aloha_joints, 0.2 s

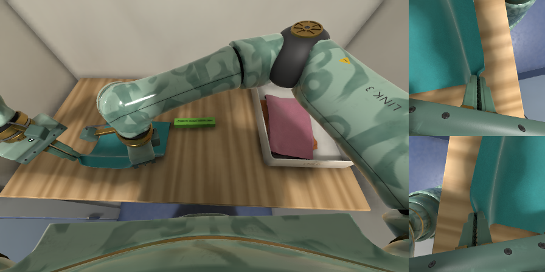R joints 101 -10 -99 96 113 -82 19, 322 163 91, -6 19 -98, 93 37 2, 4. L joints 69 92 -70 126 124 -92 -60, 338 375 90, -7 -20 -98, -87 50 -4, 4. Torso joints 266. Base. Camera 163 -2 483, 50 -2 -87, -3 -100 0
[1.209, 1.613, -1.218, 2.206, 2.169, -1.612, -1.053, 0.03, 1.765, -0.182, -1.730, 1.682, 1.973, -1.433, 0.323, 0.04, 0.266, 0.000, 0.000, 0.000]

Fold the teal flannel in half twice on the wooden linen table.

[1.240, 1.542, -1.171, 2.141, 2.270, -1.765, -0.862, 0.05, 1.788, -0.161, -1.706, 1.636, 2.059, -1.447, 0.355, 0.00, 0.266, 0.000, 0.000, 0.000]
